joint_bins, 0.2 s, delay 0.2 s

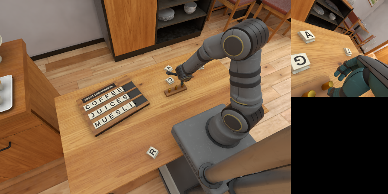R joints -12 22 -2 134 104 -35 -41, 405 -34 65, 0 0 -100, 49 -87 0, 25, tips 13 20 105, 20 58 105, 5 58 105. Torso joints 594. Base. Camera -30 415 794, 50 -23 -84, -42 -91 0

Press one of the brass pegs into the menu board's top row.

127 133 127 127 123 129 135 51 128 131 128 128 126 128 128 125 128 128 128 128 128
